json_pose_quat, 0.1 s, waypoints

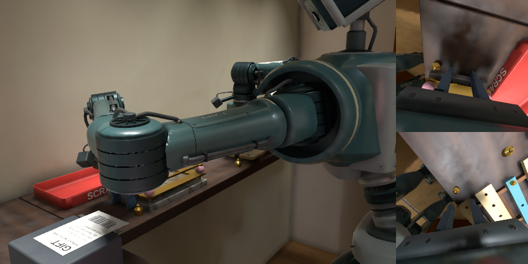R 338 -68 908, 0 -1 -100, 93 -36 1, 36. L 399 339 867, 0 -13 -99, 100 -1 1, 40. Base. Camera -194 821 1191, 60 -76 -23, -79 -62 -2
{"right": {"position": [0.338, -0.068, 0.908], "rotation": [0.003, 0.825, 0.566, 0.000], "gripper": 0.036}, "left": {"position": [0.399, 0.339, 0.867], "rotation": [0.048, 0.709, 0.702, -0.044], "gripper": 0.040}, "base": [0.000, 0.000, 0.000]}

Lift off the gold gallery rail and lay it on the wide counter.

{"right": {"position": [0.337, -0.068, 0.907]}, "left": {"position": [0.399, 0.308, 0.868], "rotation": [0.051, 0.710, 0.701, -0.047]}, "base": [0.000, 0.000, -0.001]}
